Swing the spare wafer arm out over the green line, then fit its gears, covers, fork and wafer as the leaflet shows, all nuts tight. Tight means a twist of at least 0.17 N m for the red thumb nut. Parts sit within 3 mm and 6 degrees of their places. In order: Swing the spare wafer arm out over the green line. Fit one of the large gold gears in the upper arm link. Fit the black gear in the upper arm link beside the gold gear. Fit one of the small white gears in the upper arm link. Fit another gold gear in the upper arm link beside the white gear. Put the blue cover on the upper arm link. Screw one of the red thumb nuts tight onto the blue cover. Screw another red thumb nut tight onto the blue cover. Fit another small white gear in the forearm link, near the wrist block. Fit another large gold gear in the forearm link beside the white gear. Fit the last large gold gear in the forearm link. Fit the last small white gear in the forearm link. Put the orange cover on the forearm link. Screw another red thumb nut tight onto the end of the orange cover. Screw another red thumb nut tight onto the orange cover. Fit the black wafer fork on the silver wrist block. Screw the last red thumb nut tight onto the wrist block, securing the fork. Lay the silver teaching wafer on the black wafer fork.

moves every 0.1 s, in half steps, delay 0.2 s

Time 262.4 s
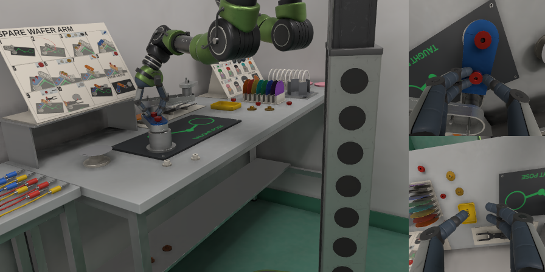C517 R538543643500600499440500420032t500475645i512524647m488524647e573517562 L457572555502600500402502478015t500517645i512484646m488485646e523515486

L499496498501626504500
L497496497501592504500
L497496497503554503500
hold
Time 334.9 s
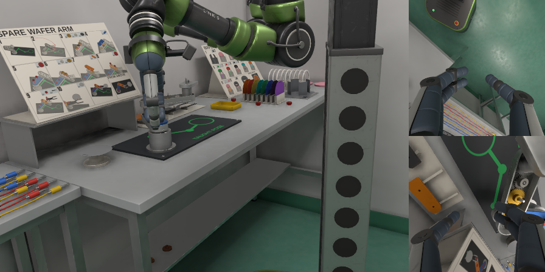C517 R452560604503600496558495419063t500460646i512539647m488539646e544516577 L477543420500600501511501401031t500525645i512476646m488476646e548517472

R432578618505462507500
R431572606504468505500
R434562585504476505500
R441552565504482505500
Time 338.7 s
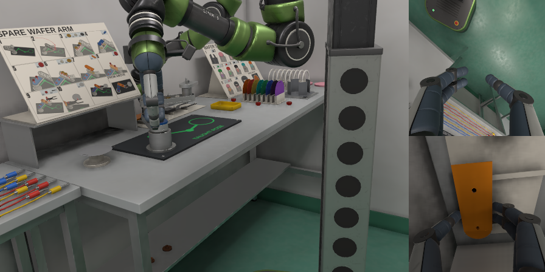C517 R429595636500600500582500442053t500464645i512534647m488534647e515501595 L477543420500600501511501401031t500525645i512476646m488476646e549517472

R502488499t500512498i500491499m500491499
R504474499
R507458497i500490498
R518444495
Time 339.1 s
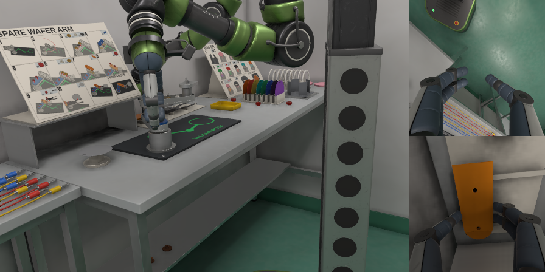C517 R429594636500600500582500442051t500466645i512534647m488534647e516501594 L477543420500600501511501401031t500525645i512476646m488476646e549517472

R537440490
R554442486500502500500
R565448484500504500500
R566450481500506500500
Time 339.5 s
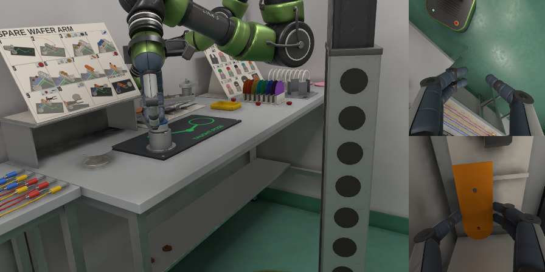C517 R433585635500600500582500442051t500466645i512534647m488534647e525507591 L477543420500600501511501401031t500525645i512476646m488476646e549517472

R557456482500508500500
R547464484
R538474488499506498500
R529480491
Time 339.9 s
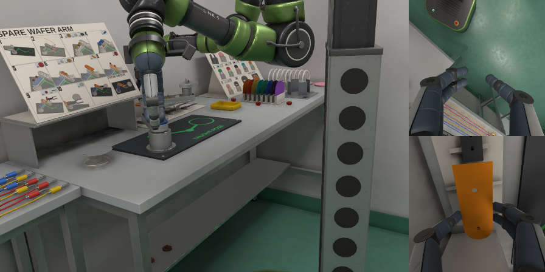C517 R443578632499600500580501439051t500466645i512534647m488534647e535512586 L477543420500600501511501401031t500525645i512476646m488476646e549517472

hold
R510492498500502500500
R506496498
hold
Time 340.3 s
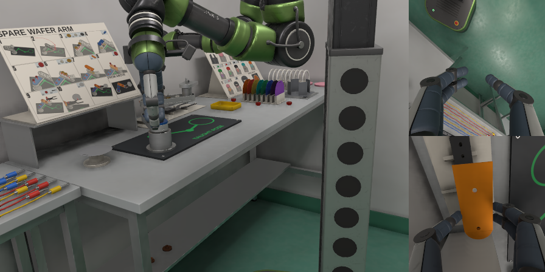C517 R446576631500600500578500438051t500466645i512534647m488534647e538514585 L477543420500600501511501401031t500525645i512476646m488476646e548517472

hold
hold
B500500499
B499496491
B498490475
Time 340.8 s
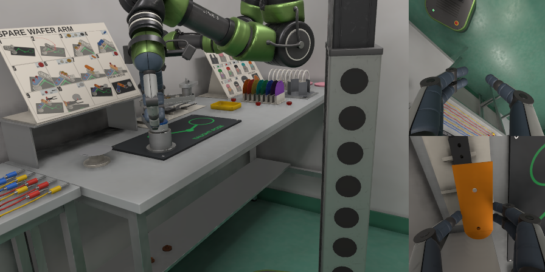C517 R446576631500600500578500438051t500466645i512534647m488534647e539514585 L477543420500600501511501401031t500525645i512476646m488476646e548517472

B496483458
B495477445
B494473437
B493472434
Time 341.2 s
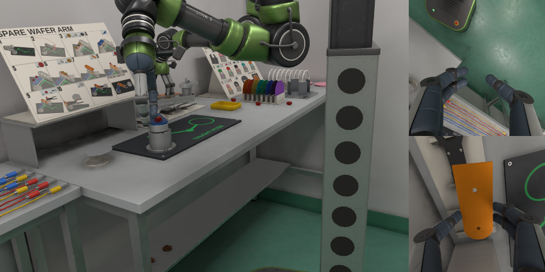C517 R463575649500600500571500429051t500466645i512534647m488534647e550514594 L470543436500600501500501400031t500525645i512476646m488476646e547517481

B493473436
B494477444
B496483457
B497489473
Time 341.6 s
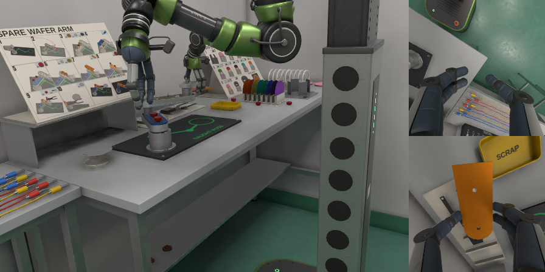C517 R496576678500600500556500417051t500466645i512534647m488534647e571514606 L464542468500600500482500402031t500525645i512476646m488476646e547517495

hold
hold
hold
hold
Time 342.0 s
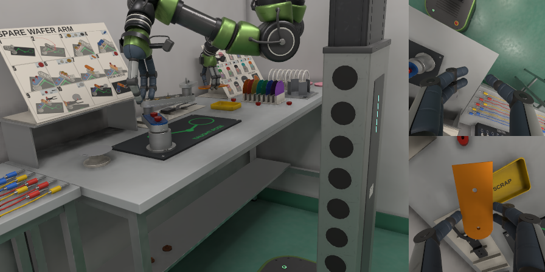C517 R505576683500600500552500415051t500466645i512534647m488534647e577514608 L463543474500600501477501403031t500525645i512476646m488476646e547517499

hold
hold
R491490478
R475480452500502500500
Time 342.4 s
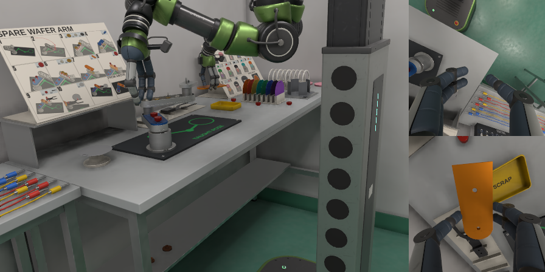C517 R505576683500600500552500415051t500466645i512534647m488534647e577514608 L463543474500600501477501403031t500525645i512476646m488476646e548517499

R453466415500504500500
R439456391500506500500
R432450372500506500500
R428448363500506500500
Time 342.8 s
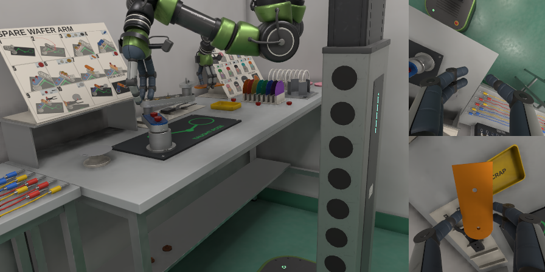C517 R499572673500600500551500414051t500466645i512534647m488534647e576514605 L463543474500600501477501403031t500525645i512476646m488476646e548517499

R427446359500508500500
R425446360
R425446360498508501500
R425446360498508501500
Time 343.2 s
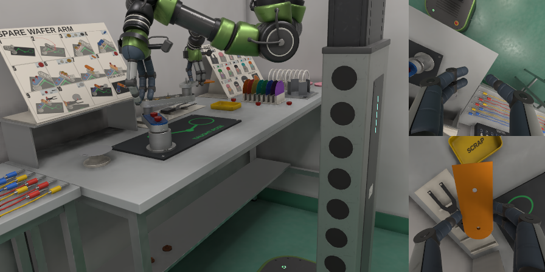C517 R487564651500600501548501412051t500466645i512534647m488534647e574515599 L463543474500600501477501403031t500525645i512476646m488476646e548517499

R426446357
R426446357500506500500
R428448356500506500500
R428450356498508501500
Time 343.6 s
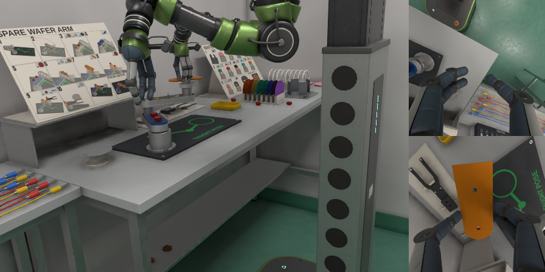C517 R475555629500600501545501410051t500466645i512534647m488534647e567513595 L463543474500600501477501403031t500525645i512476646m488476646e548517499

R429454354498508501500
R429456354498508501500
R435466352500508500500
R444480352499510498500
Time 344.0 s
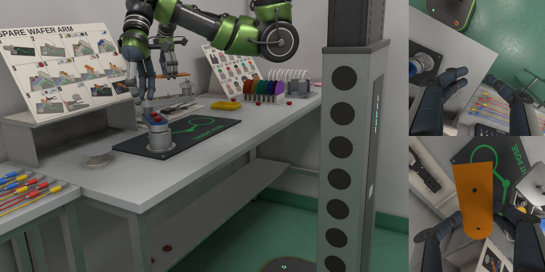C517 R464548606499600500541501409051t500466645i512534647m488534647e556509589 L463543474500600501477501403031t500525645i512476646m488476646e548517499

R465504364
R487526381498506501500
R504542411498504501500
R513548439
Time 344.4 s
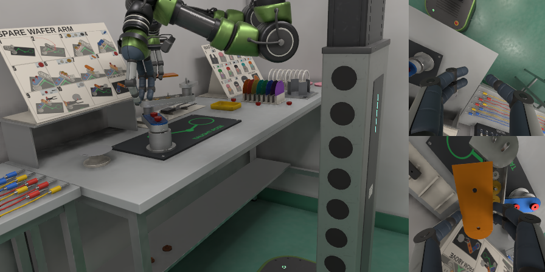C517 R456548584500600501537501407051t500466645i512534647m488534647e547503580 L463543474500600501477501403031t500525645i512476646m488476646e548517499

R514544465
R511536483
R506522493
R503512497
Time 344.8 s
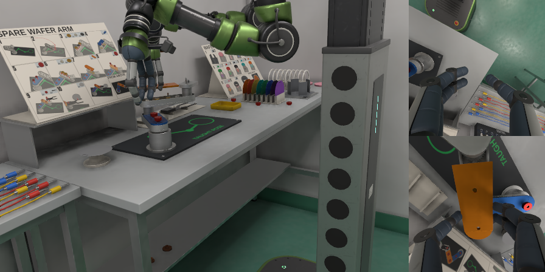C517 R458555576500600500535500406051t500466645i512534647m488534647e548504578 L463543474500600501477501403031t500525645i512476646m488476646e548517499

R504504499
hold
hold
R503498501t500510498m500490498
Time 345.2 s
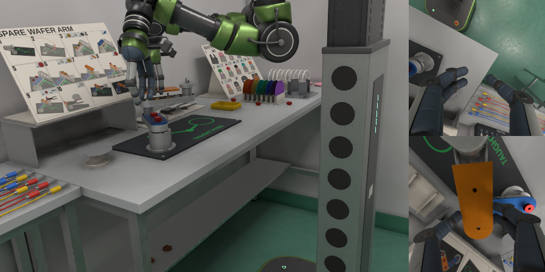C517 R458557575500600500536500407051t500466645i512534647m488534647e549504578 L463543474500600501477501403031t500525645i512476646m488476646e548517499

hold
hold
R503498501
hold
hold
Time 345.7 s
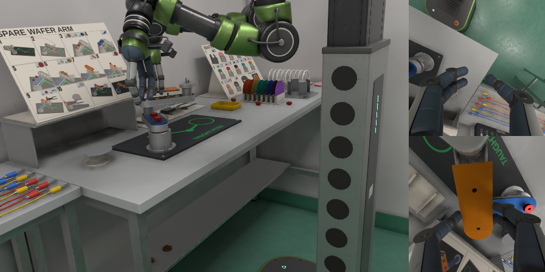C517 R458557576500600500536500407051t500466645i512534647m488534646e548504578 L463543474500600501477501403031t500525645i512476646m488476646e548517499

R505500502500502500500
R504502505
R505506507501504502500
R505508507
R503510503
R503512501500500500500
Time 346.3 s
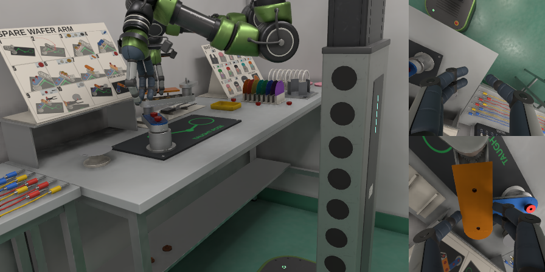C517 R458558576500600500534500406051t500466645i512534647m488534646e549504578 L463543474500600501477501403031t500525645i512476646m488476646e548517499

R503512501
R503514501
R503512501
R504512500
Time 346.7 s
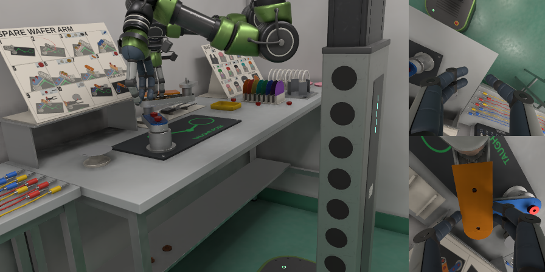C517 R458560577500600500534500406051t500466645i512534647m488534646e549504578 L463543474500600501477501403031t500525645i512476646m488476646e548517499

R504512500
R504514500
R502510499
R503498501
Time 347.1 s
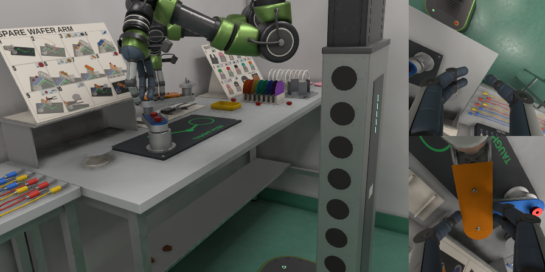C517 R458562577500600500534500406051t500465645i512534646m488533646e549504578 L463543474500600501477501403031t500525645i512476646m488476646e548517499

hold
hold
hold
hold
